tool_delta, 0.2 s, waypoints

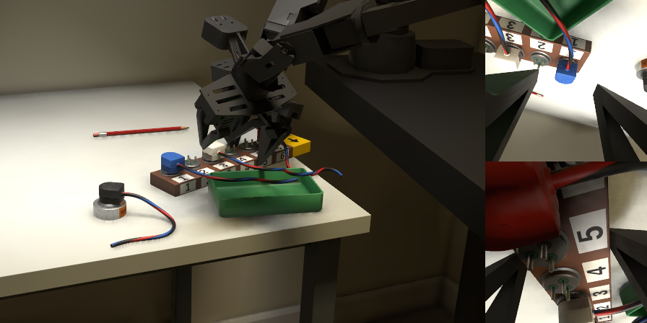R 20 430 1145, -25 94 -22, 70 1 -72, 60. L -24 349 986, -45 76 46, -72 0 -70, 44. Camera 451, 1 36 93, 100 -3 0

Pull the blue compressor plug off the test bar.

R500500500500500500496 L479507540500489500500
